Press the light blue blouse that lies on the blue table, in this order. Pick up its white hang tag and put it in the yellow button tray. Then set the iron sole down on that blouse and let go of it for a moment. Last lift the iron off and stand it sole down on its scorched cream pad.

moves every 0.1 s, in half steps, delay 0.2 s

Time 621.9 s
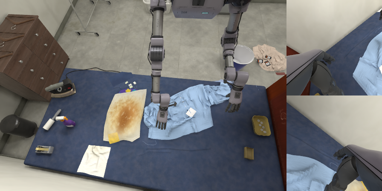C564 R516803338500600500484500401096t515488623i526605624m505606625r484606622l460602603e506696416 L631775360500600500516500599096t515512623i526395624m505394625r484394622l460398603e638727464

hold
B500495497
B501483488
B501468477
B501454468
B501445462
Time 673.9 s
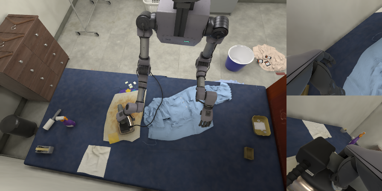C564 R429823346499600499404499471004t515531622i521554625m505545620r489547621l469559610e481751426 L586796337500600500516500599075t515498624i525408625m505408625r485409622l463409608e595760440

Rt500501500i500503501m500502501r500502500l500502500
Rt500497500i501506500m500506501r500505500l499505500
Rt500492501i501511500m500514503r499507500l498509500
R502506508t501487501i501513499m500519503r498517501l498510500
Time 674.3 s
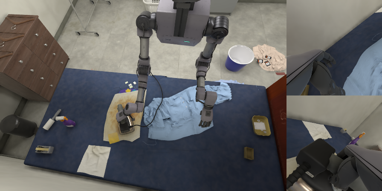C564 R429822345499600498404498471011t515527622i521558625m505547620r489550621l469561610e481751426 L586796337500600500516500599075t515498624i525408625m505408625r485409622l463409608e595760440

R502504506t500487502i501513500m500521503r498520500l498509500
R502494504t500489501i501512500m500516502r498521500l498511500
R502482504t500491501i501511500m500516501r499513500l498511500
R502468502t500491500i501511500m500514500r499513500l498510500
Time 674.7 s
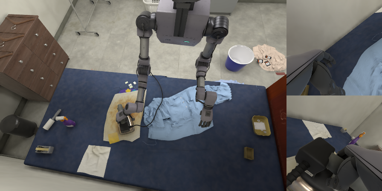C564 R429823346499600500404499470041t515514624i523572625m505567624r487567622l467572610e481751427 L586796337500600500516500599075t515498624i525408625m505408625r485409622l463409608e595760440

R500454500t500490500i501511500m500513500r499512500l498509499
R500438500t500490500i501510500m500511500r499512500l498508498
R502430502t500494500
R508418508t500499500m500503500l499503499
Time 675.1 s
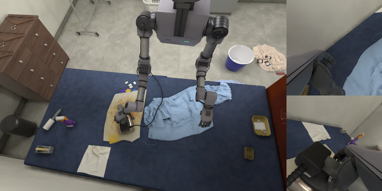C564 R429816346500600500404499471069t515502624i524587626m505586625r486586622l464587610e482752429 L586796337500600500516500599075t515498624i525408625m505408625r485409622l463409608e595760440

R515414515t500502500
R525422527t500503500
R533436533
R531452533t500502500
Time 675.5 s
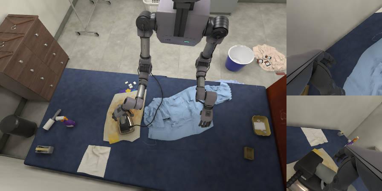C564 R431799348500600499404500471080t515498624i525593625m505593625r485593622l462592608e484753432 L586796337500600500516500599075t515498624i525408625m505408625r485409622l463409608e595760440

R525464527
R515480515
hold
hold
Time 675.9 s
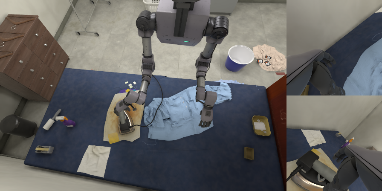C564 R437788354500600499404500471078t515500624i525593625m505593625r485593622l462592608e490755437 L586796337500600500516500599075t515498624i525408625m505408625r485409622l463409608e595760440

hold
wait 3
R502500498
hold
hold
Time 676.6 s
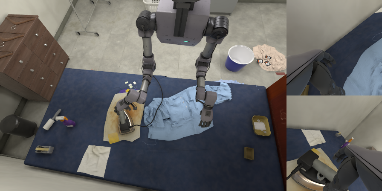C564 R438787355500600500404500471077t515500625i525593625m505593625r485593622l462592608e491755437 L586796337500600500516500599075t515498624i525408625m505408625r485409622l463409608e595760440

hold
hold
hold
hold
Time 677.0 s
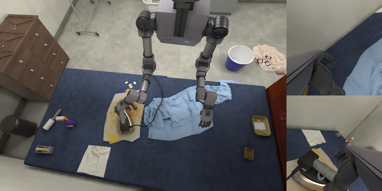C564 R438787355500600500404500471077t515500625i525593625m505593625r485593622l462592608e491755437 L586796337500600500516500599075t515498624i525408625m505408625r485409622l463409608e595760440

hold
hold
hold
hold
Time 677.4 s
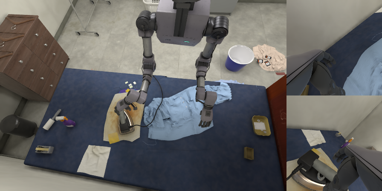C564 R438787355500600500404500471077t515500625i525593625m505593625r485593622l462592608e491755437 L586796337500600500516500599075t515498624i525408625m505408625r485409622l463409608e595760440

done
